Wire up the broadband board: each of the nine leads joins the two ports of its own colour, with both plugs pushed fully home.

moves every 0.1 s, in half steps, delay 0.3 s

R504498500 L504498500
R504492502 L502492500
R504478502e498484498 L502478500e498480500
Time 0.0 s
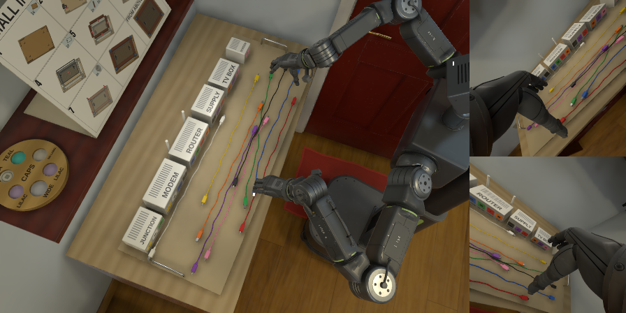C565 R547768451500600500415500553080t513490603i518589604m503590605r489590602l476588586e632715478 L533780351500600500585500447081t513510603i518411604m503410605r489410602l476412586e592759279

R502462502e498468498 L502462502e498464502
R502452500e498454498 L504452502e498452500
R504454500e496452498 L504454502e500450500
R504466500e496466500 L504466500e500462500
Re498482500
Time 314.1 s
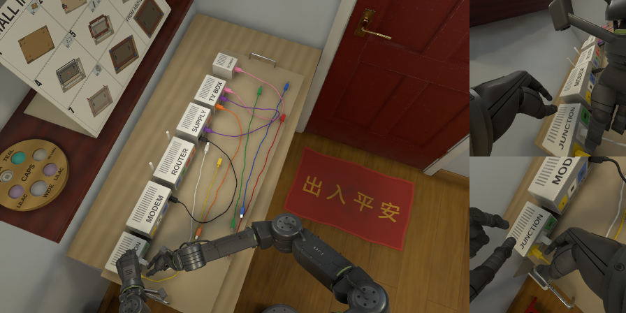C565 R435819299428542445484567573013t513521604i513557605m505536562r492534556l483533550e545785321 L426802306486588545526547416004t513473605i513449605m506463562r492466555l482467550e438749196

R546492537521458517500
R551492541521458517500
R555494545523458517500
R559496551523458517500
R563498552523458517500
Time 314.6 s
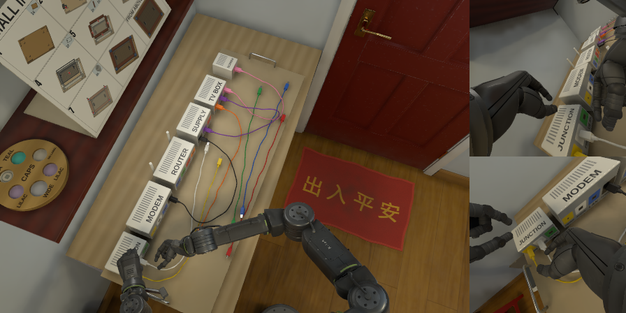C565 R443817305442545432454551573013t513521604i513557605m505536562r492534556l483533550e556783329 L426802306486588545526547416004t513473605i513449605m506463562r492466555l482467550e438749196

R569498556523456517500
R574500560523456517500
R578502564523456517500
R582506567523456517500
R588506571523456517500e548508505
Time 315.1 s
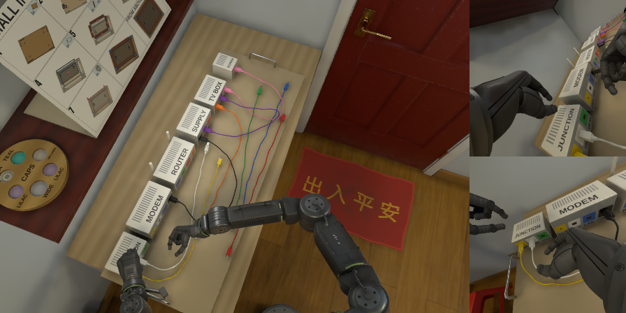C565 R456817316459551425429533562013t513521604i513557605m505536562r492534556l483533550e568781334 L426802306486588545526547416004t513473605i513449605m506463562r492466555l482467550e438749196

R595508575523456517500
R599510578523456517500
R603512582525456517500
R605514584523458517500
R605514582521460515500
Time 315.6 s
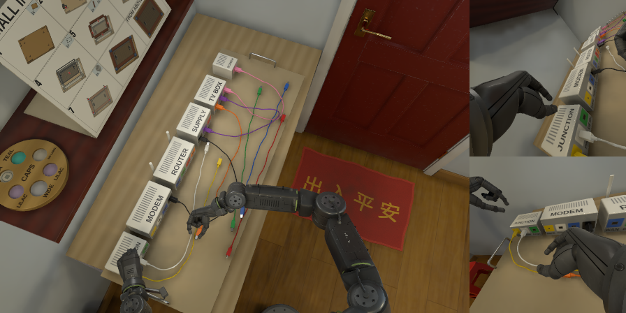C565 R474818331476560423410516541013t513521604i513557605m505536562r492534556l483533550e579783335 L426802306486588545526547416004t513473605i513449605m506463562r492466555l482467550e438749196

R597514574517468511500
R584512563512476507500
R569512550508486504500
R552508541
R533506524
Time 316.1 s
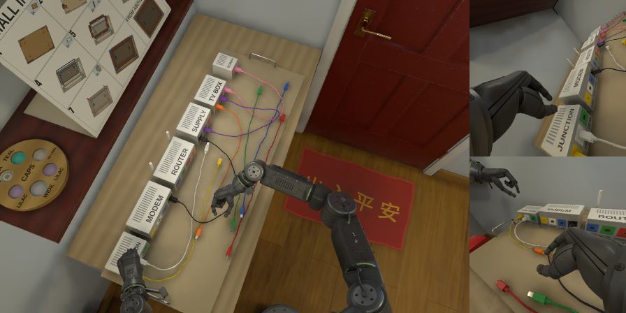C565 R495822348489569428401502516013t513521604i513557605m505536562r492534556l483533550e585784335 L426802306486588545526547416004t513473605i513449605m506463562r492466555l482467550e438749196

R517502511
hold
hold
R502498498
hold
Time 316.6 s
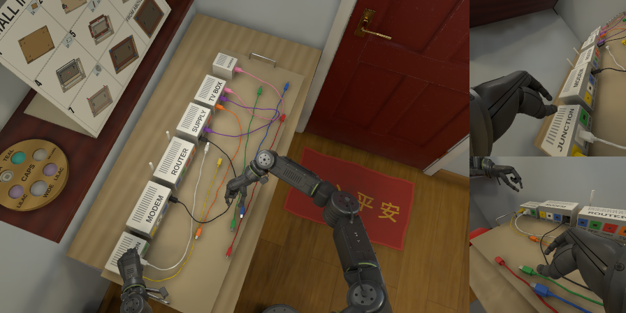C565 R504823355491570429401500512013t513521604i513557605m505536562r492534556l483533550e586783335 L426802306486588545526547416004t513473605i513449605m506463562r492466555l482467550e438749196

hold
hold
R502496494
hold
hold
R502498496
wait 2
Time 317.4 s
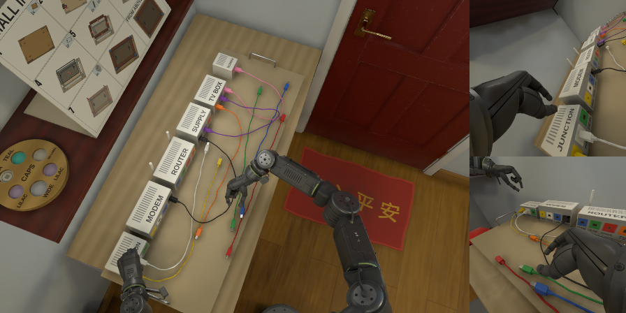C565 R504823355492570429401500512013t513521604i513557605m505536562r492534556l483533550e586783335 L426802306486588545526547416004t513473605i513449605m506463562r492466555l482467550e438749196

R501514484500504500500t500501500i500499500e510502499
R500530470500508502500t500503500i500497500
R501548456500512502500t501508498i501493498m500500498r500500498l500500498
R501556450500514502500t500502500i500498500m501500500r499500500l500499500
R499558452500512500500t500498500i500502500
R498554458t499496501m500500501r500500501l500500501
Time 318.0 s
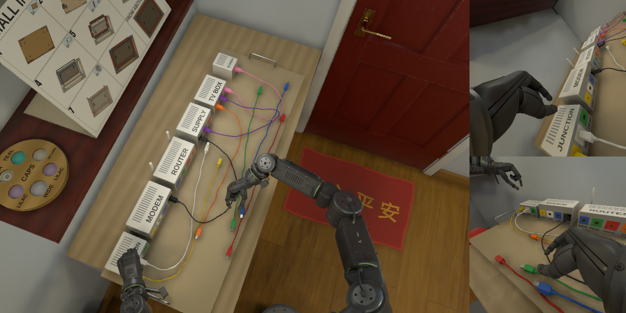C565 R504827351489570430401500516008t513524604i513554605m505536562r492534555l483533550e590785335 L426802306486588545526547416004t513473605i513449605m506463562r492466555l482467550e438749196

R498546466500504500500
R498536474
R499520484
hold
hold
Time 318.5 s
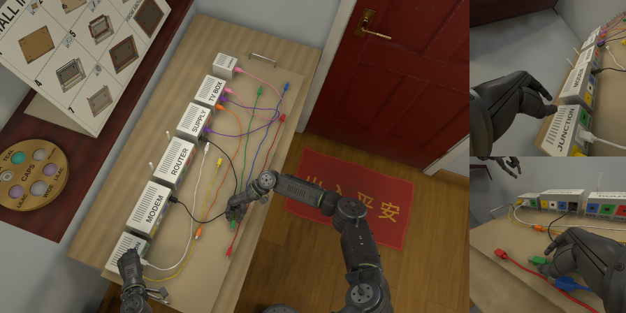C565 R503838343485570431402500521011t513522604i513556605m505536562r492534556l482533550e594790332 L426802306486588545526547416004t513473605i513449605m506463562r492466555l482467550e438749196

Rt500503500i499499500
Rt500505500i499497500
Rt500505500
Rt500505500i500497500
Rt500504500i500496500
Rt500504500
